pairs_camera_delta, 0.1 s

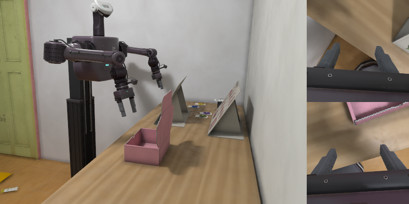R -124 52 1316, 25 96 7, -49 19 -85, 85. L 59 -123 2090, 29 92 28, 22 22 -95, 68. Base. Camera 503, 2 -97 -23

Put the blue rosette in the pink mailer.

R: position x=-1 y=+0 z=+0 rotation rx=+0.0 ry=+0.0 rz=-0.1 | L: position x=-1 y=+0 z=+0 rotation rx=+0.1 ry=+0.0 rz=-0.1 | base forward=-1 left=+24 turn_left=-0.5
